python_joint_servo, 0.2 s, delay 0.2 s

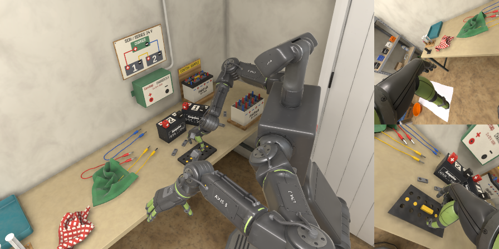R joints 89 30 -121 114 41 -79 123, 454 -136 70, -1 0 -100, 92 -40 -1, 46, tips 15 5 124, 15 88 125, 6 43 74, -10 40 66, -21 39 60. L joints 60 118 -49 142 81 -64 52, 299 401 304, -1 1 -100, -96 -29 1, 96, tips 15 12 123, 21 -106 124, 4 -106 125, -13 -107 122, -28 -104 102. Torso joints 447. Base. Camera -21 816 1040, 37 -70 -61, -91 -40 -10
right.servo_j([1.552, 0.523, -2.114, 1.984, 0.710, -1.384, 2.147])
right.gripper.move(0.046)
right.move_thumb(0.015, 0.005, 0.124)
right.move_index(0.015, 0.088, 0.125)
right.move_middle(0.006, 0.043, 0.074)
right.move_ring(-0.010, 0.040, 0.066)
right.move_little(-0.021, 0.039, 0.060)
left.servo_j([1.048, 2.060, -0.849, 2.477, 1.415, -1.111, 0.913])
left.gripper.move(0.096)
left.move_thumb(0.015, 0.012, 0.123)
left.move_index(0.021, -0.106, 0.124)
left.move_middle(0.004, -0.106, 0.125)
left.move_ring(-0.013, -0.107, 0.122)
left.move_little(-0.028, -0.104, 0.102)
torso.move(0.447)
base.move(0.000, 0.000, 0.000)

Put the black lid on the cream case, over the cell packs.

right.servo_j([1.535, 0.516, -2.117, 1.971, 0.696, -1.380, 2.152])
right.gripper.move(0.040)
right.move_thumb(0.015, 0.009, 0.124)
right.move_index(0.015, 0.083, 0.125)
right.move_little(-0.021, 0.039, 0.059)
